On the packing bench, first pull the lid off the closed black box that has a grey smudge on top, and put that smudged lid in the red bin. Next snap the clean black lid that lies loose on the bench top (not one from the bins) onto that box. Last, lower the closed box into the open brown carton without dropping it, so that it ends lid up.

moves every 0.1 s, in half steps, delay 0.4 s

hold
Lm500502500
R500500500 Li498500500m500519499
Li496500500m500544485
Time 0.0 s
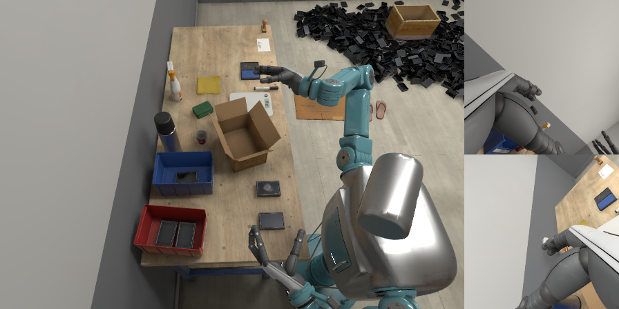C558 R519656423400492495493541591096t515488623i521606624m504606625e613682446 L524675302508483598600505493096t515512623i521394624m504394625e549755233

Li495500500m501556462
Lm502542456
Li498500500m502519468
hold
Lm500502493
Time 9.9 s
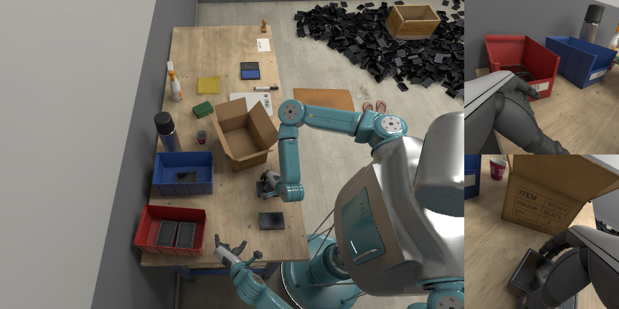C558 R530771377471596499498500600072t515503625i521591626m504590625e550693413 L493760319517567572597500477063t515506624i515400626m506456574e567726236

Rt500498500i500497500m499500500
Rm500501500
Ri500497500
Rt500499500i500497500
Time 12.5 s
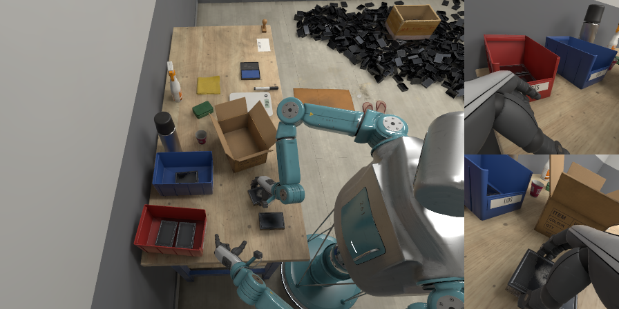C558 R520764364473596489464500593061t515505625i523581625m506582625e547685408 L493760319517567572597500477063t515506624i515400626m506456574e567726236

R470498466498462500500
R472500466498462500500t507555484
R472502466500462500500
R471502464500462500500
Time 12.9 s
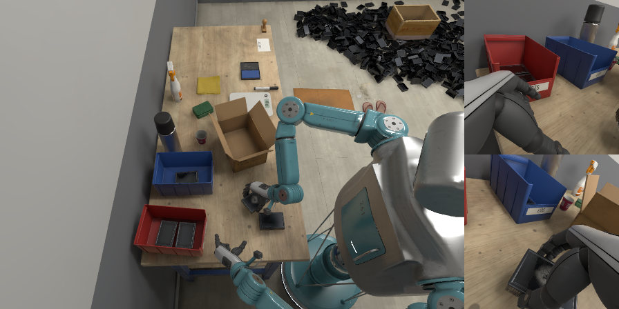C558 R513763355477595481437500577061t515505625i523581625m506582625e546682407 L493760319517567572597500477063t515506624i515400626m506456574e567726236

R471502464500462500500
R472504466498462500500e498488496
R472506466498462500500e497488492
R472506466500464500500
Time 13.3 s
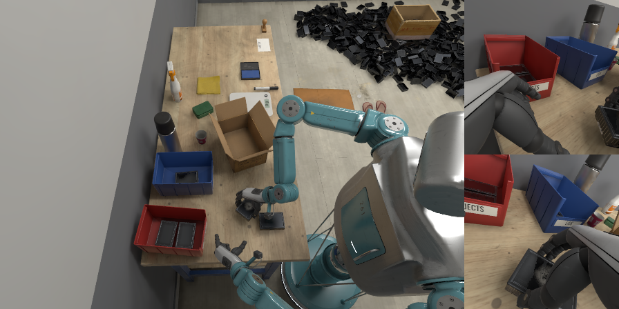C558 R508763349483596476420500560061t516505625i523581625m506582625e546680406 L493760319517567572597500477063t515506624i515400626m506456574e567726236

R474510468500470502500
R478514470500478502500
R482520475500486500500
R485522481
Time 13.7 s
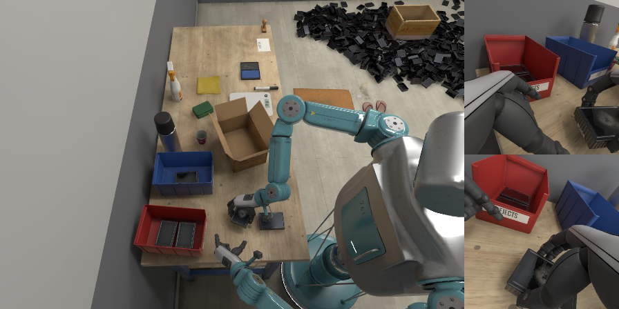C558 R502764341490596472406501535061t517505625i523581625m505582625e545678404 L493760319517567572597500477063t515506624i515400626m506456574e567726236

R491520487498498500500
R495514492
R496508496
hold
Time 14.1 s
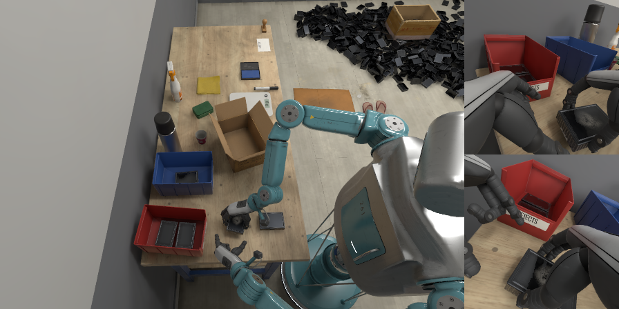C558 R498769335493596471403500524061t517505625i523581625m505582625e544681400 L493760319517567572597500477063t515506624i515400626m506456574e567726236

hold
hold
R500498500502500500500 L502508506
L505516512
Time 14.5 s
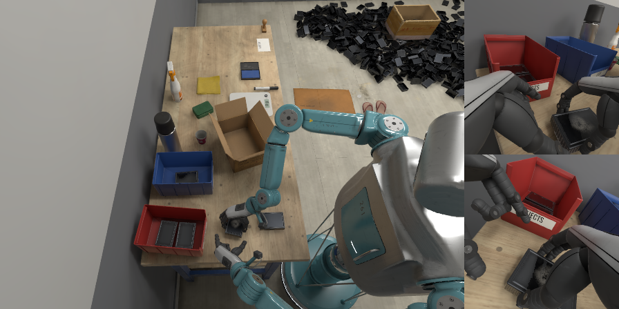C558 R497770334493595470403500524061t517505625i523581625m505582625e543683399 L493760319517567572597500477063t515506624i515400626m506456574e567726236

R498498500502500498500 L508530521
R500500500502500498500 L510538527
R500500500 L512542531
R500500500502500500500 L512540529
L510534527
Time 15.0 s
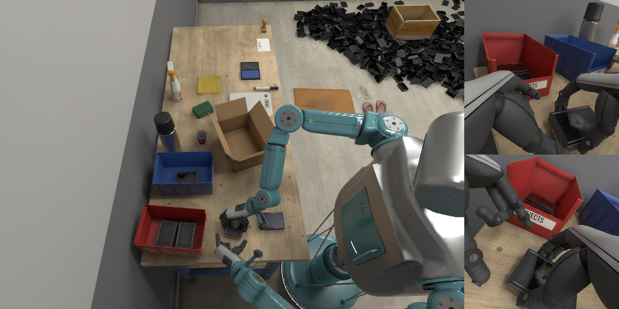C558 R497770334493596472403501524061t517505625i523581625m505582625e543682399 L494763321517567572597500477063t515506624i515400626m506456574e567727237

L505526520
L503518514
L503512510
L502506506
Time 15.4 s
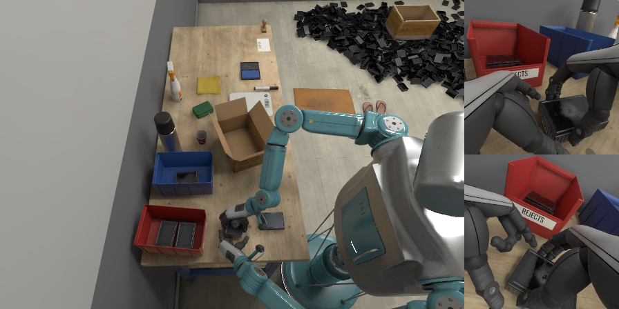C558 R497770334494596473403501524061t517505625i523581625m505582625e543682398 L497771327517567572597500477063t515506624i515400626m506456574e568730243

hold
hold
Lt500497500i500501500
Lt500494500i500503500
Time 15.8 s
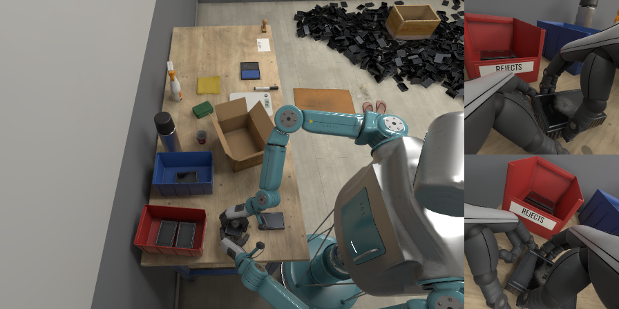C558 R497770334494596473403501524061t517505625i523581625m505582625e543682398 L497774329517567572597500477063t515506624i515400626m506456574e569731245

Li500503500
Lt500495500i500504500
Lt500495500i500504500
Lt500495500i500504500
Lt500495500i500503500
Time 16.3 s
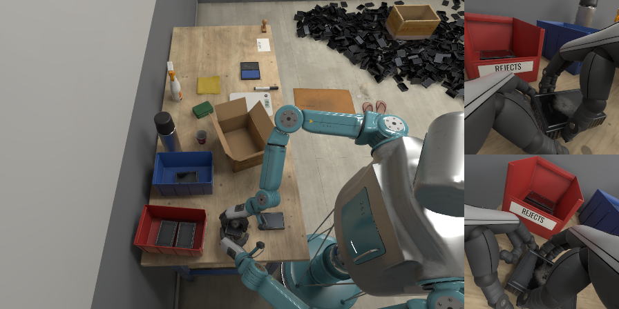C558 R497770334494596473403501524061t517505625i523581625m505582625e543682398 L497774329517567572597500477056t515501624i515403626m506456574e569731245

Lt500495500i500503500
Lt500495500i500503500
Lt500495500i500503500
Lt500496500i500499500
Lt500488500i500511501m500500499
Lt502470495i502530497m500500497
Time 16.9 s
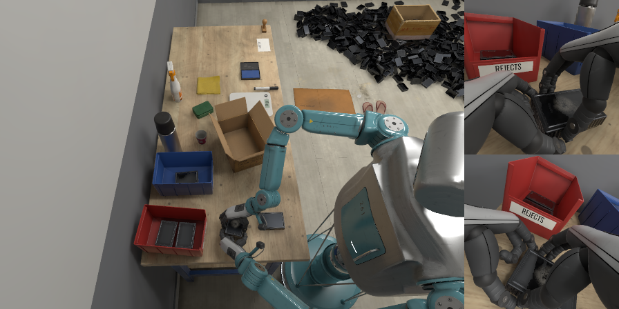C558 R497770334494596473403500524061t517505625i523581625m505582625e543682398 L497774329517567572597500477044t515492624i515410626m506456574e569731245

Lt504453487i505548489
Lt505448482i506551484m500500497
Lt505447480i505552482m500500497
Li503552481m500500497
Li506552482m500500497
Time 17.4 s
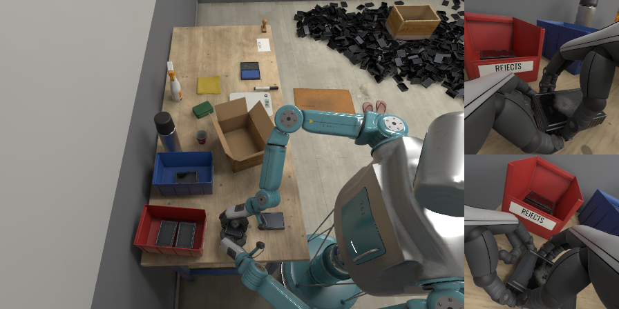C558 R497770334494596473403500524061t517505625i523581625m505582625e543682398 L497775329517568572597500477038t515488624i516415626m506456572e569731245

R502502498 Lm500500497
R504498498
R504492498 Li507554482m500500497
R502484498
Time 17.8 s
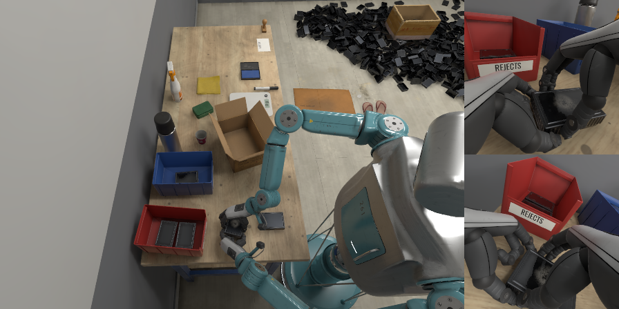C558 R497770335493596473403500524061t517505625i523581625m505582625e543682398 L497775329518567572597499477035t514484624i516413625m506456569e569731245

R502478498 Lt507451480m500500497
R502474498
R504470498
R502466498 Lm500499499
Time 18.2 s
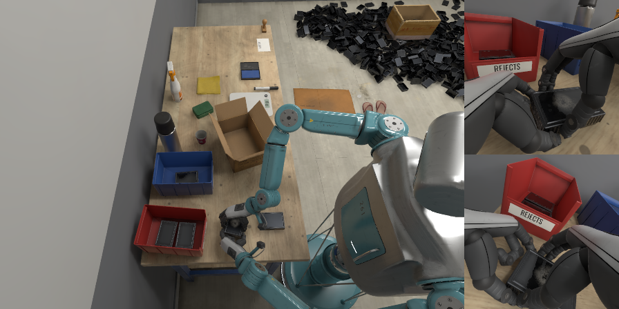C558 R497769335493596473403500524061t517506625i523581626m505582625e543681398 L497774330518567572597500476035t515485624i514414625m506456565e569731245

R502462498
R500464500
R500470502
R500482500
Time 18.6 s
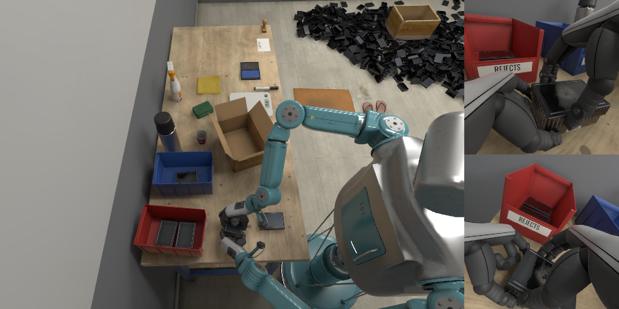C558 R497762334494596473403501524061t517505625i523581626m505582625e543677400 L497774329517567572597500476034t516484624i513413624m506456563e569731245

Lt503453481
hold
hold
R492492493500498502500t505552486i497465490m500483495 L500502500t502463488i507543490
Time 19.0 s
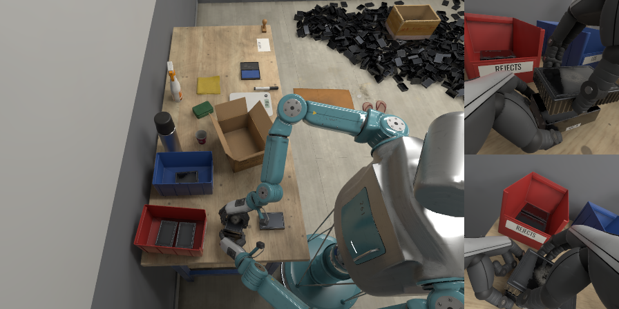C558 R497757334494596473403501524061t517505625i523581626m505582625e544673401 L497774329517567572597500477034t517483624i512413624m506455563e569731245

R483484485498496506500t504545490i496469492m500485496 Lt500487498i502515500
R470472474497494510500t503540493i497472494m500487497 L500502500t500501500i499499500
R461464463497492512500t502536494i498475495m500489497
R449454454497490516500t500534495i499477495m501490497e494482469 Li499499500
R440448449495488518500t500532496i499477496e494486467 Lt500501500i500498500
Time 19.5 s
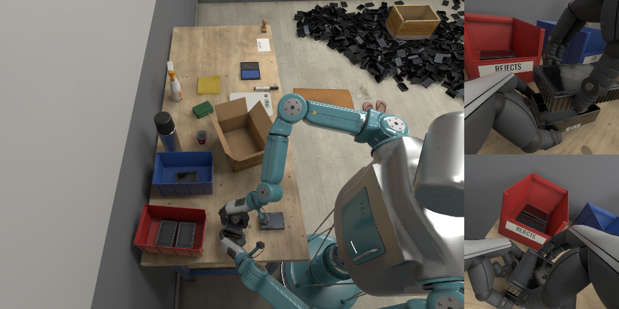C558 R496756333493596472403500523061t518505625i522581626m505582625e544672400 L497774329517567572597500477035t517484624i514413624m506455563e569731245

R431452459495490518500t499531496i500478496m501491498e494492467 Lt500506500i500495500m500500502
R422460472495492516500t499530497 L500498500t500516499i502490500m500501506
R415468490497494514500t498529497i500479497m500492499 L498492496t499518500i502487500m500502507
R408476503497498512500i500480497 L497482488t499515500i503489499m500501507
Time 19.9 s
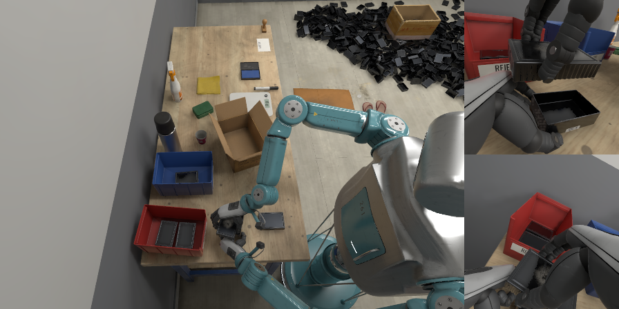C558 R486747325486594470402491517061t519505625i519581625m505581625e542670394 L497775329517567572597500477038t516486624i512411624m506455563e569731245

R409486511497500510500e496534478 L495470480i502496500m500500506
R413500514497500510500 L494460473t500502500i501502501
R429520513497500508500 L492448467i500502500
R445538508 L493442461502500500500t500499500i500503500m500500501
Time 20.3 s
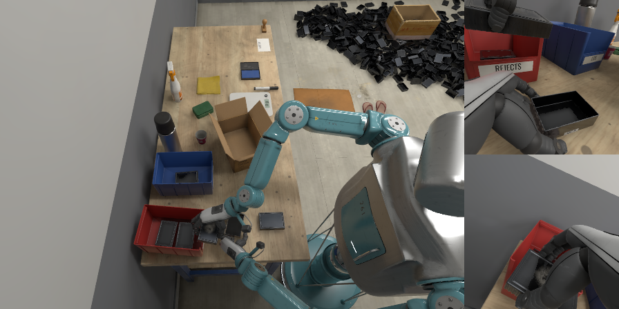C558 R469739320478591466403481512062t516504625i520581625m505581625e541670388 L497774329517567572597500477060t516502624i514398624m506457569e568730244

R464558503500502504500 L493446459504498502500i500502500e505490464
R478572498t501528497i499481497 L495454464e506494470
R488574497 L496468474504500500500
R492564497 L497480482504500500500
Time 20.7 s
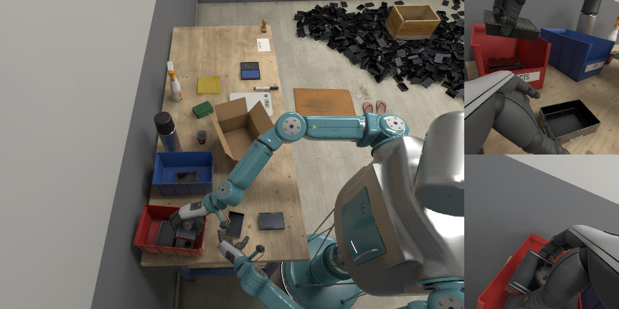C558 R451742323473590464404476512062t515504625i521581625m505582625e541679381 L495763322517567572597500477063t516506624i515400625m506456574e568727237

R494552498 L499490490
R496540500e518548467
R498524500e514536477
R500516502t500521499i500485498m501494499e509522485
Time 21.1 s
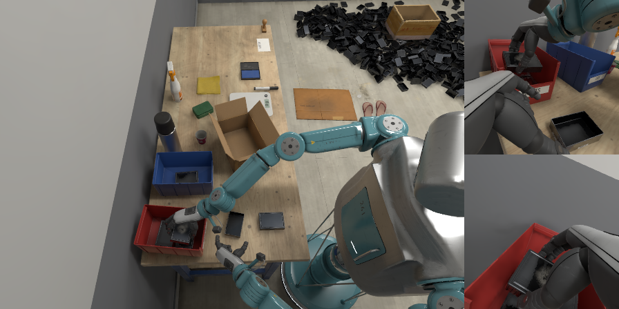C558 R448754323472589465404475513062t515504624i520581625m505582625e543692371 L494756316516566574597501478062t516506624i515400625m506457574e569726232

R498506500t500507500i500495500m500498500e505510490
Rt500499500i500501500m500501500e502504494
Rt500499500i500502500
R500498500t500499500i500502500m500502500
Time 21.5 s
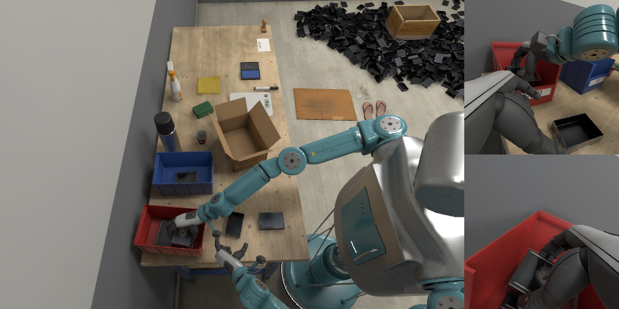C558 R447762323472589465404474513062t515504624i520581625m505582625e545700366 L494755315515565574598502478062t516506624i515400625m506457574e569725231

Rt500499500i500502500m500503500
Rt500496500i500507500m500507500
Rt500494500i500510500m500510500
Rt500496500
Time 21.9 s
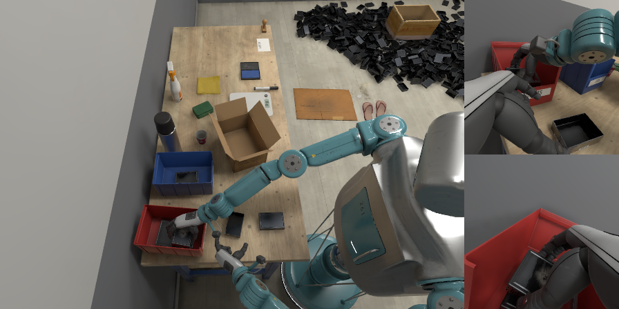C558 R447762322471589465404474513066t515502624i520583625m505583625e546700365 L494755315516565574598502478062t516506624i515400625m506457574e569726231

Rt500501500
Ri501502500
hold
hold
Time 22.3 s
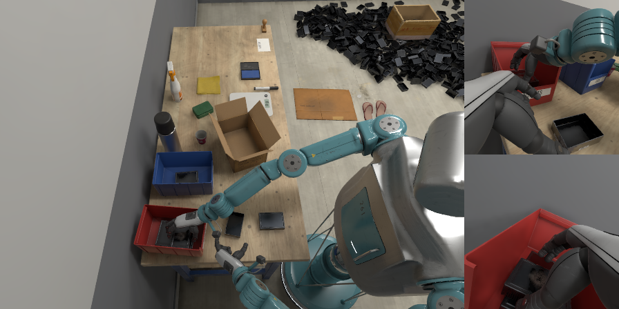C558 R447762322471589465404474513079t515497624i520591626m504591625e545700366 L494755315516565574598502478062t516506624i515400625m506457574e569726231

R500494500
R500484500
R502466502e487476539
R504448502
R508426503
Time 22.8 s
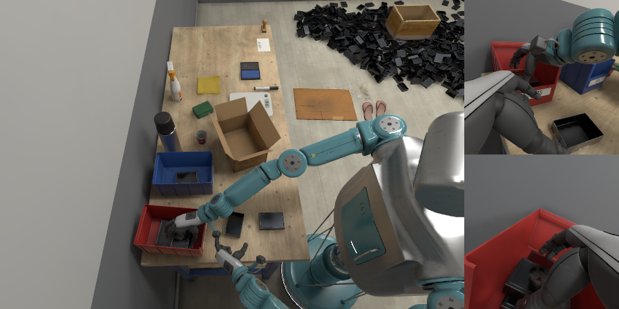C558 R447762322471589465404474513080t515499624i521594626m504594625e545700366 L494755315516565574598502478062t516506624i515400625m506457574e569726231

R516416505500500498500t500498500i500502500m500502500
R526414506500504496500
R538418507499510492500
R554430506499516486500
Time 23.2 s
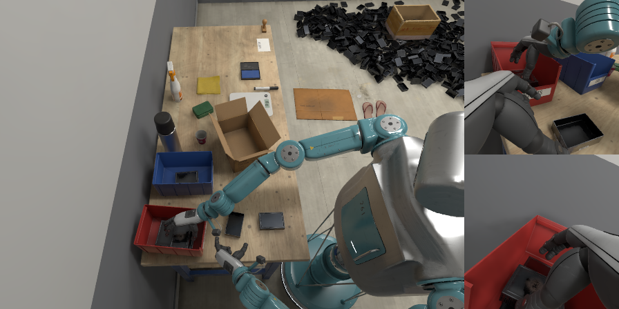C558 R448754323471589465404474513080t515499624i521594626m504594625e542692376 L494755315515565574598502478062t516506624i515400625m506457574e569725231

R566442507501522482500
R576452506501526480500
R580456506502530478500
R582460508500530476500
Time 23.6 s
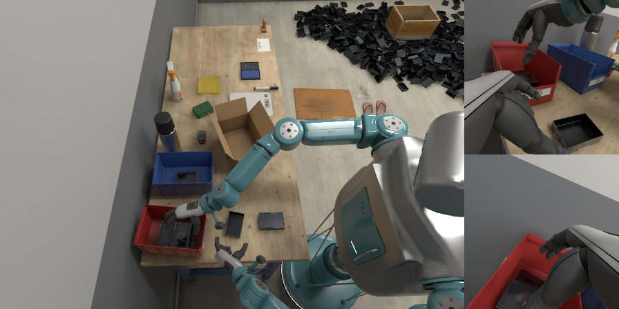C558 R456734324473590466404479520084t515497624i521596626m504596625e541679388 L494755315516565574598502478062t516506624i515400625m506457574e569725232

R584460506500530476500
R582464508502530476500
R582470508502532478500
R577486510501534482500
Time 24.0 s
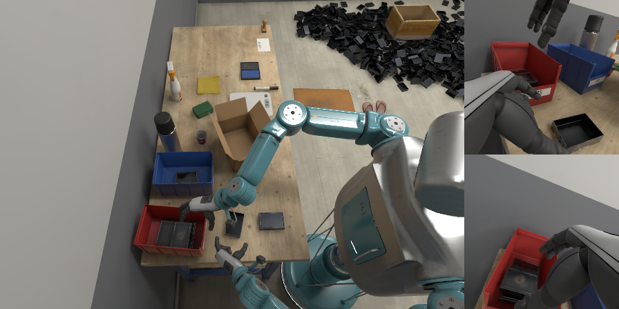C558 R472724326480594471408492539084t515497624i521596626m504596625e542669392 L494755315516565574598502478062t516506624i515400625m506457574e569725232

R573504513501534488500
R569528515503534492500
R567544519502536496500
R567556519502538498500
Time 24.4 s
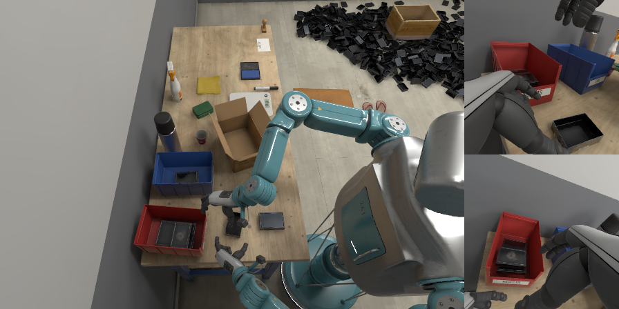C558 R489718328487596475420504559084t515497624i521596626m504596625e543663393 L494755315516565574598502478062t516506624i515400625m506457574e569725232

R565558519504538498500e494522479
R565558519504536500500e496506476
R563556521504536500500e496508476
R563554521502538500500
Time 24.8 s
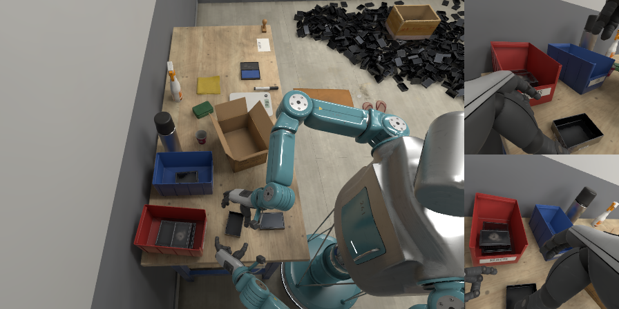C558 R503726332483596480438505578084t515497624i521596626m504596625e542665392 L494755315516565574598502478062t516506624i515400625m506457574e569725231

R563558521502538500500e494530475
R561556521504538502500e496520470
R561554521504538502500e498528472
R557548518502534502500
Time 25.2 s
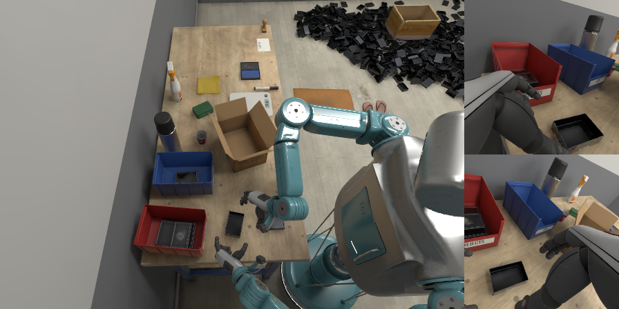C558 R515736336479597486457503590084t515497624i521596626m504596625e541669387 L494755315516565574598502478062t516506624i515400625m506457574e569726231

R549544516502528500500
R533532510502520500500e499522488
R520518507502512500500e499506488
R510508503500506500500e498498494
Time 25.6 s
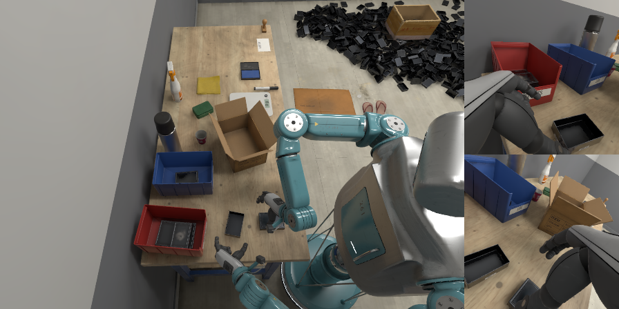C558 R528747341474596495483501599084t515497624i521596626m504596625e541675382 L494755315515565574598502478062t516506624i515400625m506457574e569725232

hold
hold
hold
R502510498t500501500
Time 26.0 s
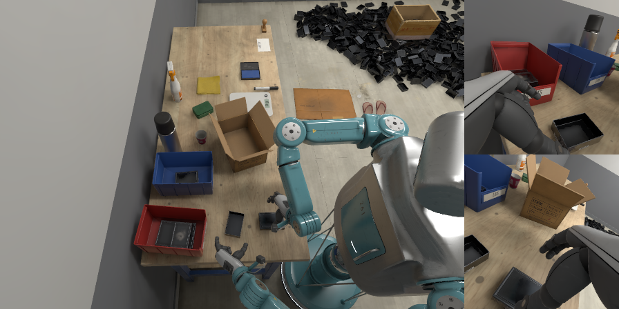C558 R535753343473596499497500600084t515497624i521596626m504596625e540678380 L494755315516565574598502478062t516506624i515400625m506457574e569726231

R504522498t500508501i500496501m500497500
R504538498t500503500i500498500m500498500
R506550498500500498500t500506501i500497500m500498500
R506556498t500514500i499491500m500495500
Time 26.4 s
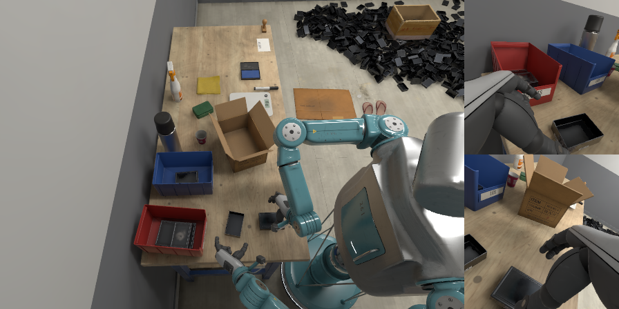C558 R535754343473596499497500600084t515497624i521596626m504596625e540678379 L494755315515565574598502478062t516506624i515400625m506457574e569726231

R504554496t500499500i500501500m500499500
R502546498i500502499
R498536500i500504499
R498526500
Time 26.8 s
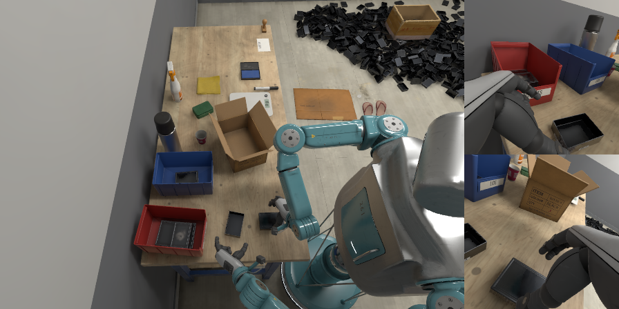C558 R536765342474597499497500600067t515508625i521589626m504592625e541684377 L494755315515565574598502478062t516506624i515400625m506457574e569726231

R498516500
R500508500
hold
hold
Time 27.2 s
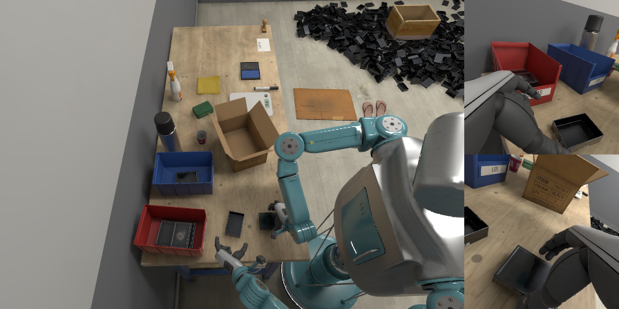C558 R536772342474597499497500600076t515501625i521593625m504593625e542690375 L494755315516565574598502478062t516506624i515400625m506457574e569726231

Rt500503499i500494500m500495500
hold
Rt500504500i500494500m500495500
Rt500506500i500494500m500495500
Rt500506500i500494500m500495500
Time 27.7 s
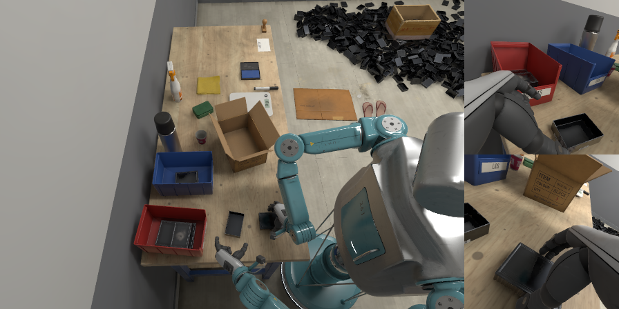C558 R536773342474597499497500600072t515502624i521590625m505590625e542690375 L494755315516565574598502478062t516506624i515400625m506457574e569726231

Rt500501500i500499500m500495500
Rt500505500i500497500m500499500
Rt501516500i500490500m500496500
Rt501527498i500484499m500494499
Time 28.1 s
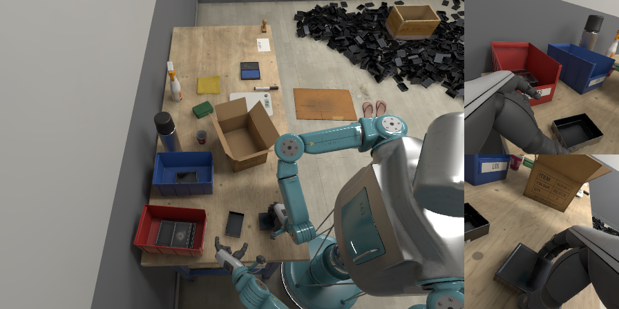C558 R536773342474597499497500600064t515506624i521585625m505585625e542690375 L494755315516565574598502478062t516506624i515400625m506457574e569726231

Rt501528497i500482499m500491499
R498496500t501528496i499481498m500490498
R498488500t502527496
R494476500m500490498
R490464499500498500500i500481497
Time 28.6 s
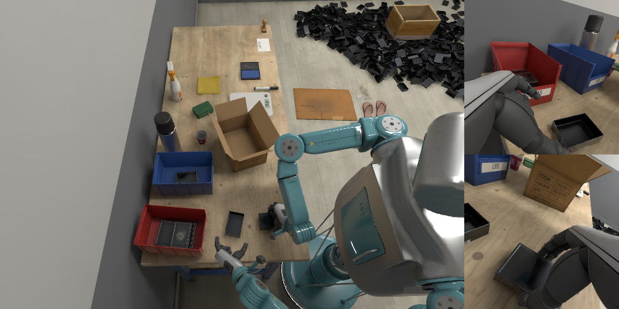C558 R536773342474597499497500600060t515509625i521584625m505585625e542690375 L494755315516565574598502478062t516506624i515400625m506457574e569726231

R482458499500492500500
R476460500498484502500
R468466500496476500500
R462476499496470500500
